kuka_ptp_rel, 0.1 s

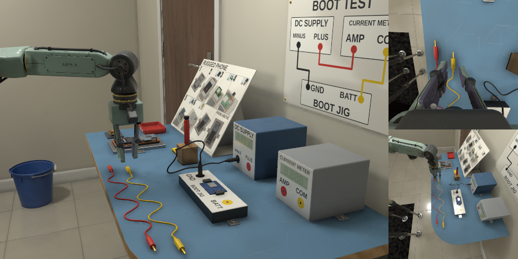R joints -91 109 85 113 -105 -89 -114, 602 248 60, 0 7 -100, 100 2 0, 26. Torso joints 575. Base. Camera 416 -742 408, 35 90 -27, 93 -37 -1

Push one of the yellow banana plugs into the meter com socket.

PTP_REL {A1 0.05, A2 -0.35, A3 0.48, A4 0.37, A5 0.52, A6 0.36, A7 -0.38}
GRIP(19.0)
